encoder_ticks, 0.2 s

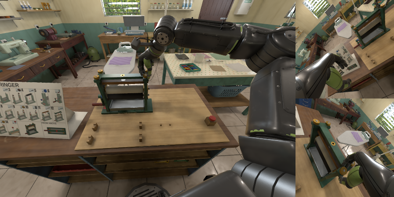R joints 125 42 -107 98 92 -66 42, 537 -161 279, -1 -1 -100, 97 25 -1, 31, tips 15 24 124, 24 70 125, 6 69 125, -10 40 63, -22 39 58. L joints 131 82 -84 119 103 -94 26, 352 330 340, 0 0 -100, -97 26 0, 40, tips 14 -20 124, 24 -74 126, 7 -75 125, -10 -40 66, -22 -40 59. Torso joints 431. Base. Head -18 42. Camera 101 -26 527, 70 -24 -67, -32 -95 0
3472,2531,825,3158,3097,1302,2523,31,15,24,124,24,70,125,6,69,125,-10,40,63,-22,39,58,3542,2980,1089,3396,3222,981,2345,40,14,-20,124,24,-74,126,7,-75,125,-10,-40,66,-22,-40,59,431,0,0,2048,1838,2526

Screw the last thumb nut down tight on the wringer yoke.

3380,2565,928,3085,3231,1319,2144,31,15,24,124,24,70,125,6,69,126,-10,40,64,-22,39,59,3541,2980,1089,3396,3222,981,2345,40,15,-19,124,24,-74,126,7,-75,125,-10,-40,65,-21,-40,59,432,0,0,2048,1837,2526
